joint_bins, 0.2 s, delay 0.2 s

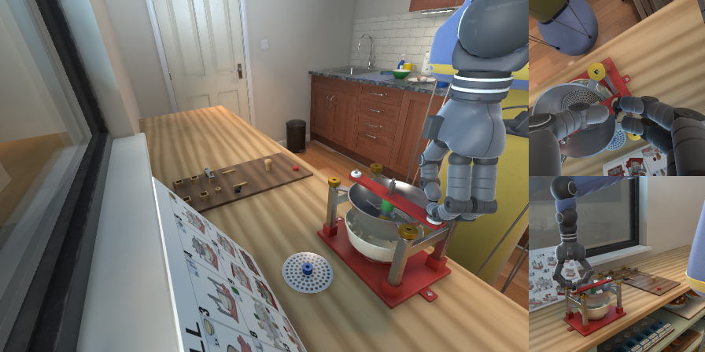R joints 94 9 -106 107 -74 0 138, 619 124 188, 0 0 -100, 65 76 0, 15, tips 0 -22 158, 15 13 161, -15 17 161. Torso joints 907. Base. Camera 1030 261 455, -44 -75 -49, -84 54 -6

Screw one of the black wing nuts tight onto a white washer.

133 126 122 129 135 131 54 44 128 128 128 128 128 128 128 128 128 129 128 128 128
